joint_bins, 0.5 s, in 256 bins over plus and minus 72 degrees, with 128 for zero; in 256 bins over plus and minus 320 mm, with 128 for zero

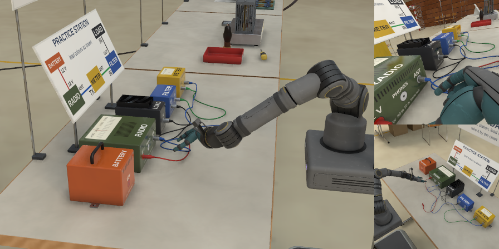R joints 109 -55 134 93 135 -41 6, 585 164 86, 83 4 -55, 5 -100 1, 37, tips 13 4 105, 13 72 105, 5 37 62. Torso joints 439. Base. Camera 293 1634 821, 16 -90 -41, -98 -18 1

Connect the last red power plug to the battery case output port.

113 127 89 168 93 194 134 65 128 131 128 128 124 128 128 128 128 128 128 128 128
